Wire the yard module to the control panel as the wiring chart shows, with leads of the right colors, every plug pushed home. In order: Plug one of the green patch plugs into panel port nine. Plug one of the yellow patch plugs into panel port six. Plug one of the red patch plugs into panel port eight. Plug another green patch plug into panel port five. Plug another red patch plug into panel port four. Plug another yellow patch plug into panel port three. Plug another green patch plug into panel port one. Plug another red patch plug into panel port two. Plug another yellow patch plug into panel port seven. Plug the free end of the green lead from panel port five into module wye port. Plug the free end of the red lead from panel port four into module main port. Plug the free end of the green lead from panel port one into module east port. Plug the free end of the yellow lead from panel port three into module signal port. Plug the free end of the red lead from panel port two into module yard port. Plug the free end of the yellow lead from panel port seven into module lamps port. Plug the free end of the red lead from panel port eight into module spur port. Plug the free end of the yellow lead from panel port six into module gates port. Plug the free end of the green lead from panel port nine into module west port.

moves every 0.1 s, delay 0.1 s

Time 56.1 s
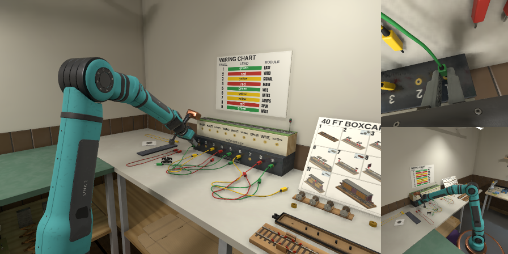C512 R509596557550571549430500571011

R504499504
R504499504
R504498504
R505499505
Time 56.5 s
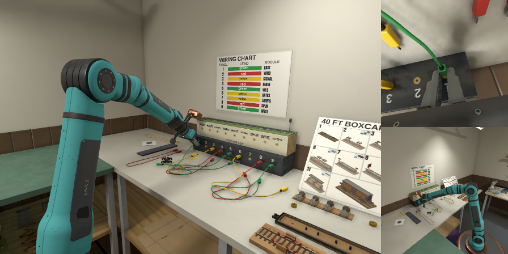C512 R510596559550571549430501572011

R505499505
R504499505
hold
R503499503
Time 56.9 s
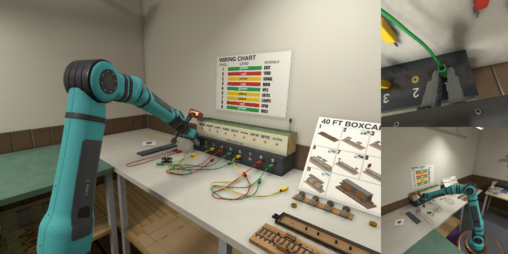C512 R512596560550572548430501572011

hold
hold
hold
R500499501501500500514
R499499500501500500506
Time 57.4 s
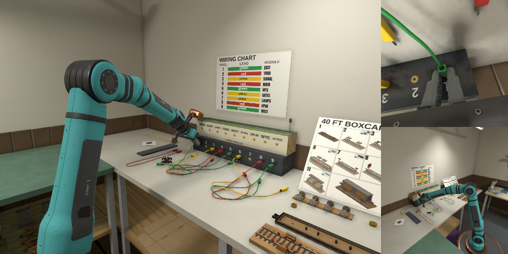C512 R512596560550571549430501572011

R498499498
R496498495501499500500
hold
R498498497
